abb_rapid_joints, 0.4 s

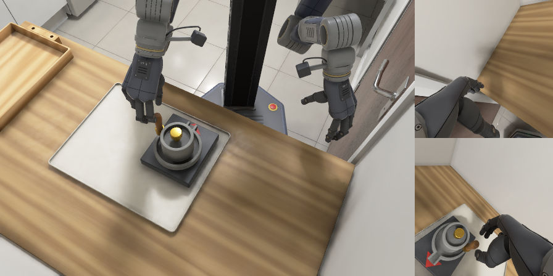R joints 33 40 -28 108 11 -107 19, 510 -287 180, 0 1 -100, 96 -29 -1, 33, tips 15 23 124, 24 71 125, 6 71 125, -10 40 66, -21 39 59. L joints -39 36 31 101 -33 -108 28, 488 121 113, -16 -18 -97, -82 -52 23, 96, tips 15 11 123, 21 -104 125, 4 -104 126, -13 -105 122, -28 -103 103. Torso joints 643. Base. Camera 965 -160 834, -50 0 -87, -1 100 1
T_ROB_R: MoveAbsJ [32.7,40.5,-27.8,108.0,11.2,-107.4,19.0], vmax, fine, tool0;
T_ROB_R: g_MoveTo 33.3;
T_ROB_R: Set_thumb [15.1,23.0,124.4];
T_ROB_R: Set_index [23.6,71.1,125.1];
T_ROB_R: Set_middle [6.4,71.4,125.0];
T_ROB_R: Set_ring [-9.9,40.0,66.1];
T_ROB_R: Set_little [-20.9,38.7,59.3];
T_ROB_L: MoveAbsJ [-39.5,36.4,30.6,100.6,-33.1,-107.9,27.6], vmax, fine, tool0;
T_ROB_L: g_MoveTo 96.0;
T_ROB_L: Set_thumb [15.1,10.6,123.2];
T_ROB_L: Set_index [21.3,-103.9,124.8];
T_ROB_L: Set_middle [4.1,-104.0,125.7];
T_ROB_L: Set_ring [-12.7,-104.6,122.0];
T_ROB_L: Set_little [-28.2,-103.1,102.9];
Set_torso [642.6];
Set_base [0.0,0.0,0.0];

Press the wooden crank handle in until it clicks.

T_ROB_R: MoveAbsJ [32.9,38.4,-28.4,108.0,10.2,-105.4,18.7], vmax, fine, tool0;
T_ROB_R: g_MoveTo 33.7;
T_ROB_R: Set_thumb [15.2,22.7,124.4];
T_ROB_R: Set_index [23.7,71.6,125.1];
T_ROB_R: Set_middle [6.4,71.9,125.1];
T_ROB_R: Set_ring [-9.9,39.9,66.4];
T_ROB_R: Set_little [-21.3,38.6,59.0];
T_ROB_L: Set_thumb [15.0,10.0,124.1];
T_ROB_L: Set_index [21.3,-103.8,125.2];
T_ROB_L: Set_middle [4.1,-103.8,125.7];
T_ROB_L: Set_ring [-12.7,-104.4,122.0];
T_ROB_L: Set_little [-28.2,-103.4,103.2];
Set_base [-0.1,0.0,0.0];
